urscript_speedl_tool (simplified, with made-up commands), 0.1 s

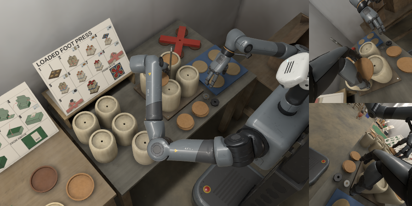R 313 1203 908, 0 100 0, -74 0 -68, 95, tips 16 -9 123, 29 102 125, 6 103 124, -13 40 66. L 27 1146 863, 2 100 1, -66 2 -75, 80, tips 17 -1 124, 28 -96 126, 6 -97 124, -13 -42 57. Base. Camera 1399, 0 84 53, 100 0 0

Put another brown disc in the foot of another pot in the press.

right: speedl(in_tool([0.000, 0.000, 0.000, 0.00, 0.00, 0.00]), a=5)
right: rq_move(3)
right: set_thumb([0.000, 0.000, 0.000])
right: set_index([0.000, 0.000, 0.000])
right: set_middle([0.000, 0.000, 0.000])
right: set_ring([0.000, 0.000, 0.000])
left: speedl(in_tool([-0.203, -0.094, 0.033, 0.00, 0.00, 0.00]), a=5)
left: rq_move(83)
left: set_thumb([0.000, 0.000, 0.000])
left: set_index([0.000, 0.000, 0.000])
left: set_middle([0.000, 0.000, 0.000])
left: set_ring([0.000, 0.000, 0.000])
set_base([0.000, 0.000, 0.00])
